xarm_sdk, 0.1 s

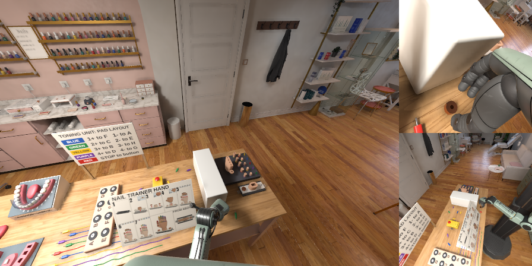R -39 -422 925, 0 1 -100, -64 -77 -1, 43, tips 19 25 149, 31 87 150, 8 87 150, -14 48 80. Base. Head -86 40. Camera 36 -85 1817, 5 -76 -64, -100 -7 0
arm.set_servo_cartesian([-39.3, -422.0, 925.0, -179.5, 0.1, -40.0])
arm.set_gripper_position(314)
arm.move_thumb(18.9, 25.1, 148.6)
arm.move_index(31.1, 86.8, 150.5)
arm.move_middle(7.8, 86.6, 150.1)
arm.move_ring(-13.6, 48.4, 79.7)
base.move(0.0, 0.0, 0.0)
head.move(-86.0, 40.1)

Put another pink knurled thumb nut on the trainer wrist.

arm.set_servo_cartesian([-45.3, -425.7, 898.9, -180.2, 0.1, -41.5])
arm.move_thumb(19.0, 25.1, 148.6)
arm.move_index(31.1, 86.9, 150.5)
arm.move_ring(-13.6, 48.4, 79.8)
head.move(-85.9, 40.2)
